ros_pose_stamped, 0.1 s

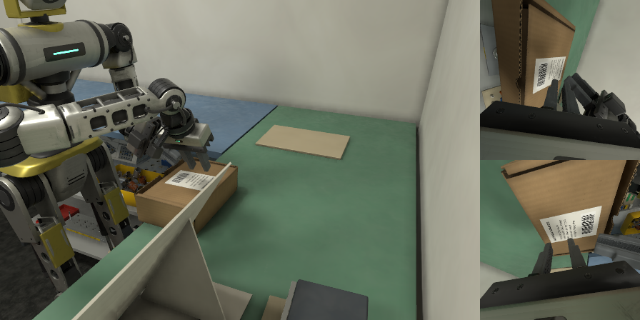R 480 19 124, 4 43 -90, -100 -5 -7, 30. L 406 21 124, 87 4 -50, 50 2 87, 10. Base. Camera 918 -624 511, -41 80 -44, 89 45 0
right_pose: {position: {x: 0.4804, y: 0.0189, z: 0.1238}, orientation: {x: -0.713, y: 0.665, z: 0.133, w: 0.176}}
right_gripper: {position: 0.0301}
left_pose: {position: {x: 0.4059, y: 0.0214, z: 0.1243}, orientation: {x: 0.597, y: 0.626, z: 0.363, w: 0.346}}
left_gripper: {position: 0.0102}
base: {forward: 0.0000, left: 0.0000, turn_left: 0.000}

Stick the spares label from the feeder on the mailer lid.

right_pose: {position: {x: 0.4781, y: -0.0002, z: 0.1328}, orientation: {x: -0.713, y: 0.665, z: 0.133, w: 0.176}}
right_gripper: {position: 0.0702}
left_pose: {position: {x: 0.4089, y: 0.0459, z: 0.1404}, orientation: {x: 0.560, y: 0.632, z: 0.405, w: 0.351}}
left_gripper: {position: 0.0502}
